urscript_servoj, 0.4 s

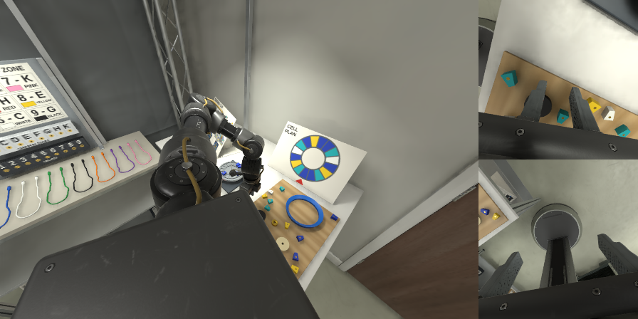R joints 117 11 -89 143 -72 20 -134, 303 -88 332, 0 0 -100, 0 -100 0, 110. L joints 82 80 -114 121 -62 -18 70, 308 484 79, 0 1 -100, 84 55 1, 34. Torso joints 855. Base. Head 67 41. Camera 82 78 719, 29 69 -66, 92 -39 0
servoj([2.0337, 0.1839, -1.5469, 2.5016, -1.2564, 0.3516, -2.3316]) # right
rq_move(0) # right
servoj([1.4268, 1.3958, -1.9977, 2.1182, -1.0840, -0.3146, 1.2287]) # left
rq_move(176) # left
set_torso([0.855])
set_base([0.000, 0.000, 0.0000])
set_head([1.1698, 0.7180])

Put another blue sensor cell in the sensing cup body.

servoj([2.0337, 0.1862, -1.5466, 2.5024, -1.2562, 0.3521, -2.3326]) # right
servoj([1.3834, 1.0508, -1.9614, 2.2198, -1.1676, -0.4009, 1.8046]) # left
set_base([0.000, 0.000, 0.0005])
